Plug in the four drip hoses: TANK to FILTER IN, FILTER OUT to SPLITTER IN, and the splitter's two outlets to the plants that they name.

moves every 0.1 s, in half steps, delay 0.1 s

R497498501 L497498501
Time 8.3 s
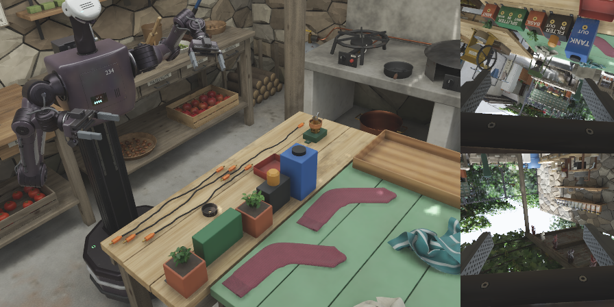C533 R389656546597507475525501597110e294717577 L465657653522550416587529540110e410669756

R497494501 L497494501
R497486501e500486500 L497484501e500486500
R497472501e500474504 L497472501e500472500
R497460501e501462503 L497460501e500460500
R497450501e501454492 L496450500e504454500
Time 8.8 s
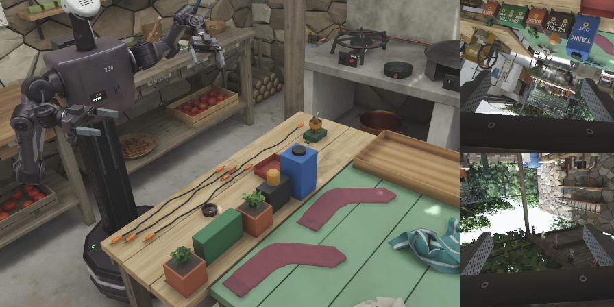C533 R389651546597507475525501597110e294713576 L465652653522550416587529540110e410666756

R496448500e501452487 L496448500e506454500
R496454500e500456494 L498454499e504458500
R497460501e499460502 L497458501e500460500
R497456501e500458500 L497456501e500458500
R497456501e500458500 L497456501e500458500
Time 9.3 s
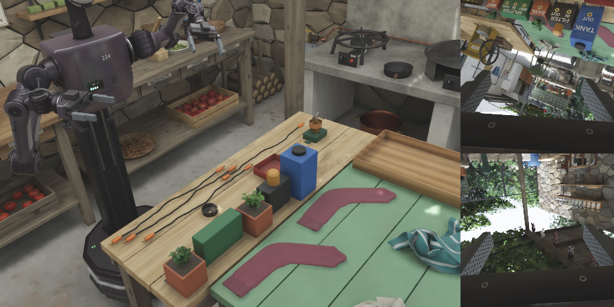C533 R389639546597507475525501597110e294701575 L465639653522550416587529540110e411654756

R497456501e500458500 L497456501e502456501
R497460501e500460504 L497458501e500458500
R496458500e499460502 L497458501e500458500
R496458500e500460500 L497458501e500458500
R497458501e500460500 L496458500e500458500
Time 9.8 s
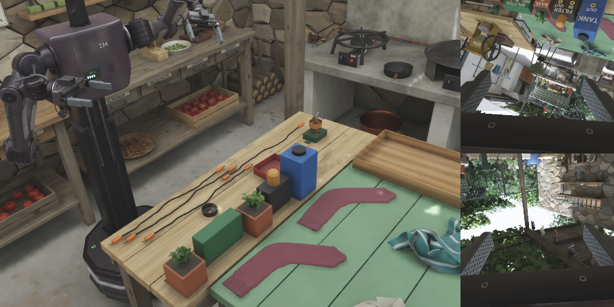C533 R389627546597507475525501597110e294689575 L465627653522550416587529540110e411642756

R497464501e501464509 L496464500e496462500
R497476501e499474519 L497476501e493470502
L497488501
hold
hold
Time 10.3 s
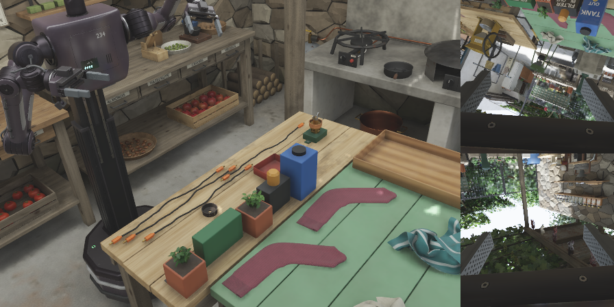C533 R389621546597507475525501597110e294681577 L465621653522550416587529540110e409633756

hold
hold
R499500491506500502500e492488482 L508492475505504498500
R500502478510500506500e481474462 L519484447511508494500
R505506465518500509500e469458447 L530476417514512491500
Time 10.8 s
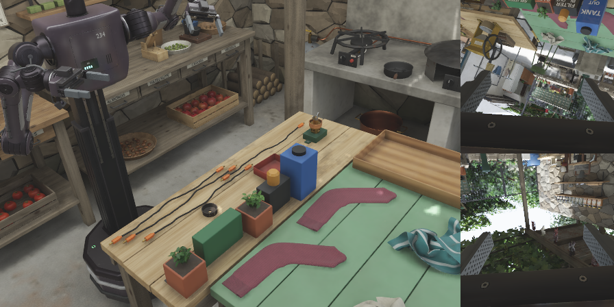C533 R389621545597509476525499597110e293680576 L466620650521552417588527539110e413632755

R506510457523500511500e463446442 L538470399518514488500
R504512457523502511500e461438446 L535468389518516488500
R502514458523502511500e464442454 L528470386517516490500
R498518461523500511500e472450463 L513474385514516493500
R498522463524500510500e482462474 L501478382509518495500
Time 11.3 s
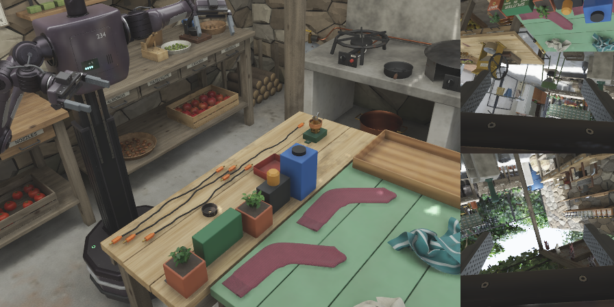C533 R392624533594525479526481595110e284667562 L476613621514563424595513529110e450614735

R498528463525500508500e483470483 L494480379505518498500
R498534463523500507460e482472486 L490482378502516501460e544460388
R498544463526500506460e490484494 L484488378498516506460e524454406
R496554462529500503460 L480490381494516510460e517466412
R496564462535504499500 L478494382490514520500
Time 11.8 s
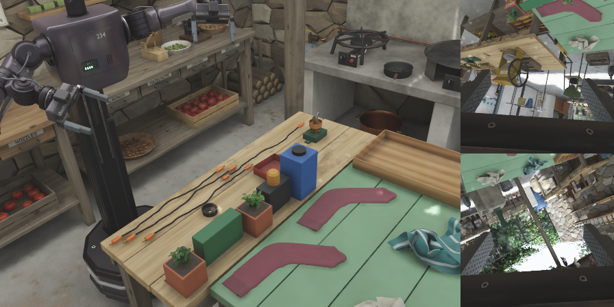C533 R392635522592536486528460587107e279658557 L474609586500565424598514513110e466604703

R494570465541510495460 L478498386484508530500
R497554475547520489500 L485502417479492541464
R496534488552530484500 L493502457476478551500
R497516497550534481500 L501500486473468552500
R497510501549536479500 L504500500475464552500
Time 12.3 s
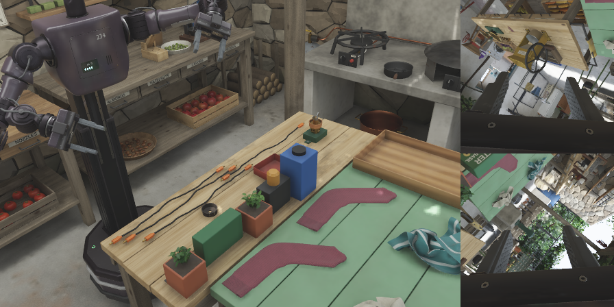C533 R391650514594532485534425556060e279667564 L470610563485549414586550513061e469608689

R496510499549538479500e523548550 L507500498477464553500
R496514494549538480500e528544550 L507504494477464553500
R497516490549536480500 L508506490478464551500
R497516492549536479500 L507504492479464552500
R493514495549536479500 L506504496479464552500
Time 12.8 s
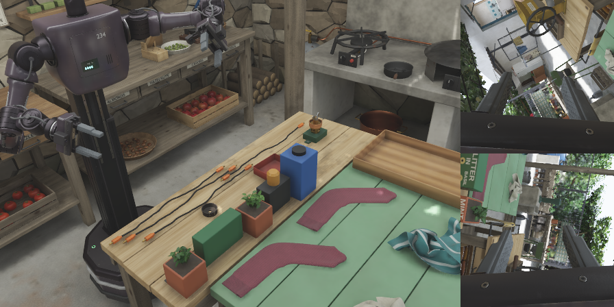C533 R390653512591525465527404503060e285679578 L473611561499525403544587522060e468619699

R493514497551536479500 L507504498478464551500
R494516498551536479500 L510504497478464551500
R495516496546534482500 L508506497478468550500
R495508496528520489500 L503504497486480529500
R496502499e515506506 L500500500496494509500
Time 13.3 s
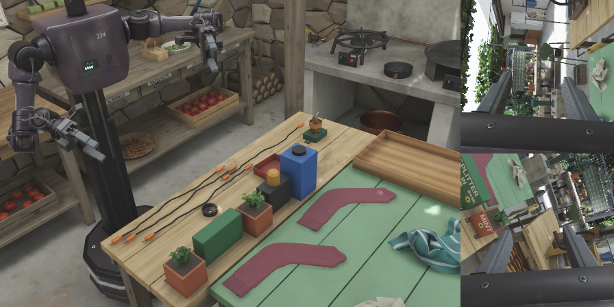C533 R389658511581528449502411454060e292686589 L475613560522511403493599509060e467626701

R497498501501502498500e509504504
Re504502501
hold
R497498501
hold
hold
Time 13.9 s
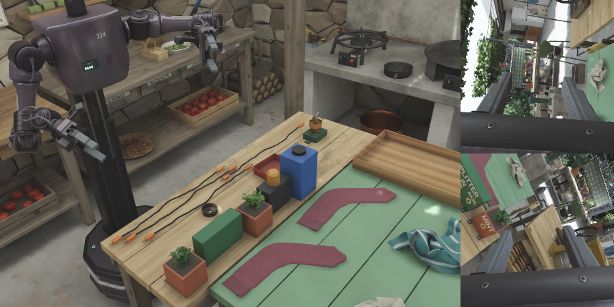C533 R389658511581528448501412453060e294687591 L476613560523510403491599509060e467626701

R496498500 L495498502
hold
hold
hold
R496506500521514491500 L503502499491484522500
R494514498542530482500 L507506498482468545500
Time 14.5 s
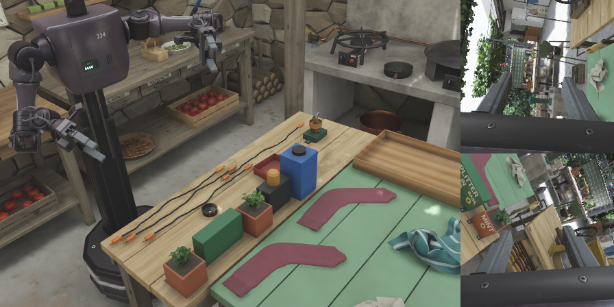C533 R389658511581528448501412453060e293687591 L475613560523510403491599509060e467626701

R493518497549536480500 L509510499479464552500
R493518497551536479500 L511510500478464551500
R493520497551536479500e560510522 L509510499478464551500
R494520500550536481500 L507510498479464552500
R494520500550538481500 L506514500479464552500
